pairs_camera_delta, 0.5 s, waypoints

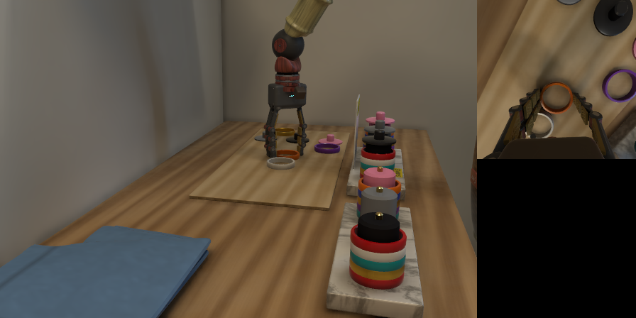R 129 -24 1334, 1 96 27, 94 -10 32, 71. Base. Camera 372, -1 -96 -27

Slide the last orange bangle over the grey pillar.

position x=+5 y=-30 z=-24 rotation rx=+0.1 ry=+0.0 rz=+0.0 grip=-7 | base forward=+0 left=+0 turn_left=+0.0
